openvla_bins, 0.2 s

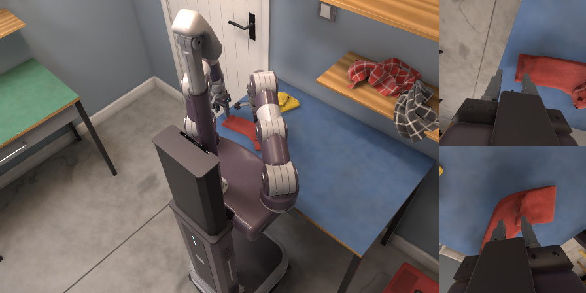R 184 -96 1695, 16 64 76, 6 76 -65, 35. L 12 -170 1781, 14 58 80, 83 37 -41, 44. Base. Camera 2066, -9 -64 -76

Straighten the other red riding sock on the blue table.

134 133 121 127 126 126 94 130 128 126 128 130 130 119 128 128 128
